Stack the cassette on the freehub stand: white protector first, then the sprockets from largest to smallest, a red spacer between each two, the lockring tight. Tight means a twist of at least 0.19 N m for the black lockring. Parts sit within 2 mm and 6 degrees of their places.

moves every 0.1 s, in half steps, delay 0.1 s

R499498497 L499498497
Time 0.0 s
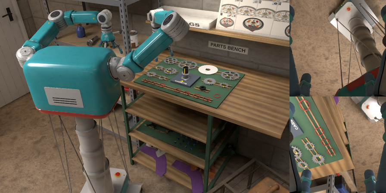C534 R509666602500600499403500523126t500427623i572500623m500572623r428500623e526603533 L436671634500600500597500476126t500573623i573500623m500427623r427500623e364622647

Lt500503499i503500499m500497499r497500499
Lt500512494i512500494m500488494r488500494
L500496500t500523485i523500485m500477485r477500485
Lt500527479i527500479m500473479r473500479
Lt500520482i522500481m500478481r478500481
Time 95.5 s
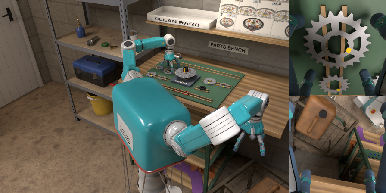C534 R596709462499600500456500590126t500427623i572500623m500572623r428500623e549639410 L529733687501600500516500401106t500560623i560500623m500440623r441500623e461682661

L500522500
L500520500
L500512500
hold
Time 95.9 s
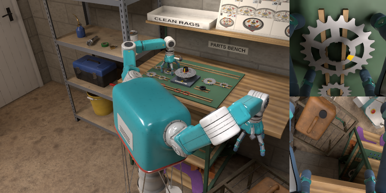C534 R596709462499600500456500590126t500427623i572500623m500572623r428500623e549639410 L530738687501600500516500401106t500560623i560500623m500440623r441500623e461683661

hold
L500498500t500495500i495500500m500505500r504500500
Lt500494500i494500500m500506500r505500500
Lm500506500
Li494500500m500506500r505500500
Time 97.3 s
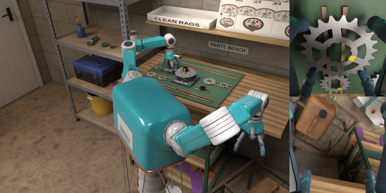C534 R596709462499600500456500590126t500427623i572500623m500572623r428500623e549639410 L530730687501600501517500401095t500556623i554500623m500447623r445500623e461681661

L529408458497480496500
L543428438497476496500
L554448424496474494500
L559468418495472493500
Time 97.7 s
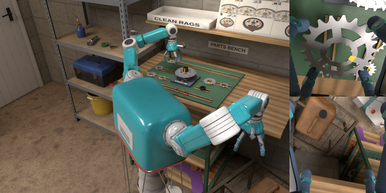C534 R596709462499600500456500590126t500427623i572500623m500572623r428500623e549639410 L536712678504600499530498405095t500556623i554500623m500447623r445500623e466677661

L561484414494472495500
L560496416494472495500e543498498
L556504425494474495500
L535520450495482496500
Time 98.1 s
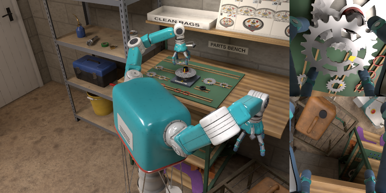C534 R596709462499600500456500590126t500427623i572500623m500572623r428500623e549639410 L549708660509600496549492413095t500556623i554500623m500447623r445500623e475677660

L512532479
L500524496
L498508499
hold
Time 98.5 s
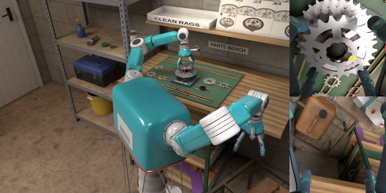C534 R596709462499600500456500590126t500427623i572500623m500572623r428500623e549639410 L554713653511599495555490417095t500556623i554500623m500447623r445500623e478679661

hold
hold
L496502505m500503500
L492506507
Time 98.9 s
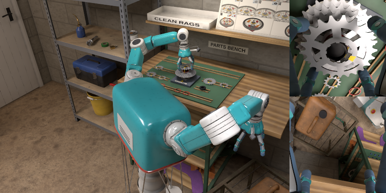C534 R596709462499600500456500590126t500427623i572500623m500572623r428500623e549639410 L554713653511599495555490417095t500556623i554500623m500447623r445500623e478679661

L490506506
L495504502
L498502499
L500502500
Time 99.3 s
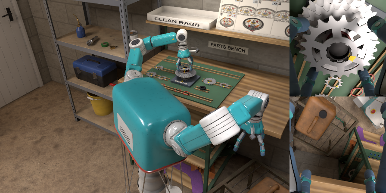C534 R596709462499600500456500590126t500427623i572500623m500572623r428500623e549639410 L553715654511599495555490417095t500556623i554500623m500447623r445500623e476679661

L500500500
L501498498
L502498496501500503500
L501498498504500506500
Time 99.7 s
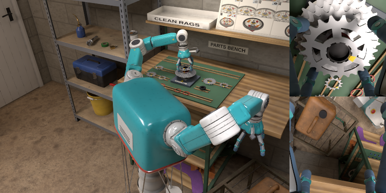C534 R596709462499600500456500590126t500427623i572500623m500572623r428500623e549639410 L553716654511599495555490417095t500556623i554500623m500448623r445500623e476680661

L501496498505500509500
L501496498506500510500
L501498498506500510500
L500500500505500509500
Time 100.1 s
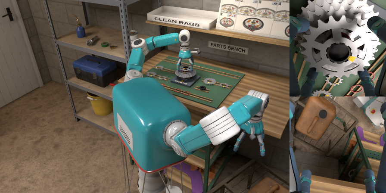C534 R596709462499600500456500590126t500427623i572500623m500572623r428500623e549639410 L553716654504600499556497417095t500556623i554500623m500447623r445500623e480679661

L498498499502500505500
L498498499
hold
hold
L498510499
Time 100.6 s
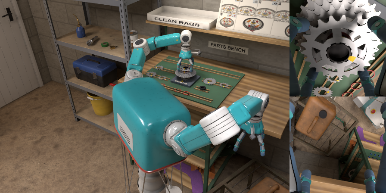C534 R596709462499600500456500590126t500427623i572500623m500572623r428500623e549639410 L553716654501600500556500417095t500556623i553500623m500448623r445500623e482679660

L498522499
L497516501
Lr503501500
Lr503501500
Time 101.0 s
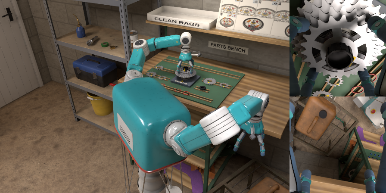C534 R596709462499600500456500590126t500427623i572500623m500572623r428500623e549639410 L553720654501600500556500417095t500556623i553500623m500448623r445500623e482681661

Lr503501500
Li497500500m500502500
Lt500499500i499500500m500501500r501500500
Lt500501500i501500500m500499500r499500500
L500496500t500502500i502500500m500498500r498500500
L500494500t500504500i503500500m500496500r496500500
L499492497t500505500i505500500m500495500r495500500
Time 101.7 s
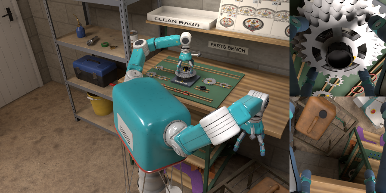C534 R596709462499600500456500590126t500427623i572500623m500572623r428500623e549639410 L553720655501600500556500417097t500557623i555500623m500447623r444500623e482681661

L499490497i505500500m500494500r496500500
L498484499t500501500m500495500r498500500
L500480500
L500484500
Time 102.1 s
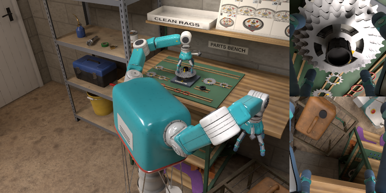C534 R596709462499600500456500590126t500427623i572500623m500572623r428500623e549639410 L553718654501600500556500417107t500561623i560500623m500441623r439500623e482680660

hold
L498498499
hold
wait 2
L498482499t500489500i492500500m500508500r509500500
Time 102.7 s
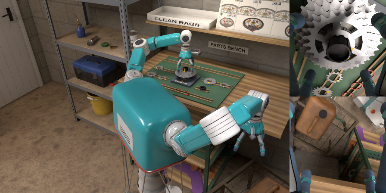C534 R596709462499600500456500590126t500427623i572500623m500572623r428500623e549639410 L553716654501600500556500417107t500561623i560500623m500440623r439500623e482680660

L497466492500502500500t500486500i488500500m500511500r512500500
L496468462500510500500i488500500m500511500r512500500
L494480433500518500500i488500500m500511500r512500500
L491490412500524500500t500498500i488500500m500512500r512500500
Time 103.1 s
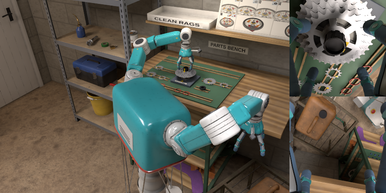C534 R596709462499600500456500590126t500427623i572500623m500572623r428500623e549639410 L553712651501600500553500415086t500548623i550500623m500449623r450500623e483678660

L490498404500526500500t500497500i488500500m500512500r512500500
L490512404500526500500t500495500i488500500m500512500r512500500e518494495
L491526407500524500500t500492500i495500500m500505500r505500500e524504496
L491542413500522500500t500488500i495500500m500505500r505500500e529512496
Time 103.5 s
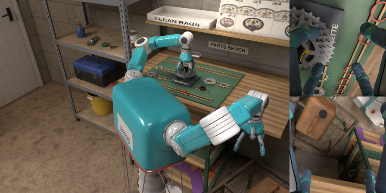C534 R596709462499600500456500590126t500427623i572500623m500572623r428500623e549639410 L551712631501600501537500407069t500545623i537500623m500462623r463500623e486677659

L492554421500522500500t500498500i496500499m500505499r504500499e533522496
L494562435499520502500t500491498i482500495m500519495r518500495e529530499
L495566451500516500500t500497500i498500500m500502500r501500500e525534499
L495556469498510499500t500489498i489500497m500511497r510500497e513526500
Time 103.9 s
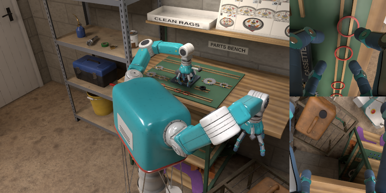C534 R596709462499600500456500590126t500427623i572500623m500572623r428500623e549639410 L549724614501600501521501402053t500536623i529500622m500470622r471500622e493681658

L497538483498506499500t500499501i507500502m500493502r493500502
L498518495
hold
hold
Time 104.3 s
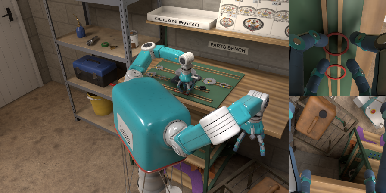C534 R596709462499600500456500590126t500427623i572500623m500572623r428500623e549639410 L549733610501600501516500401045t500531623i528500622m500472623r472500622e495686658

hold
L502508505t500503500i504500500m500497500r497500500
L505518509
L504524506
